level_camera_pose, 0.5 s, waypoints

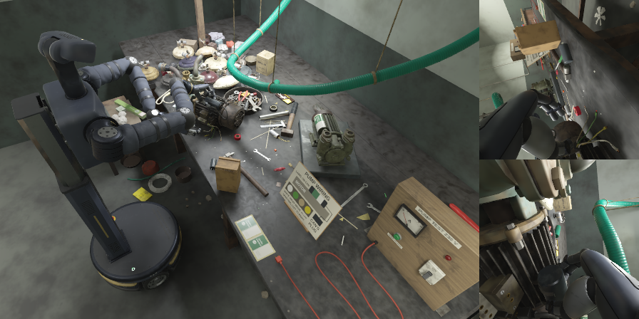R -160 993 1347, 62 76 -21, 44 -11 89, 38, tips 14 18 125, 24 72 126, 5 70 124, -10 44 56, -22 42 51. L -241 1068 1215, 66 48 57, -65 -1 76, 40, tips 15 -19 125, 24 -74 126, 6 -74 125, -10 -41 66, -22 -39 59. Base. Camera 1932, 0 73 68, 100 0 0
R460748587562576479544489589038t500500500i500500500m500500500r500500500l500500500 L440767554566548557435499576040t500500500i500500500m500500500r500500500l500500500 B500500500

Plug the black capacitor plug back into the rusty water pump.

R459749587561576479544490589023t502527493i498488497m501491498 L449760562561519577422499562040l500501499
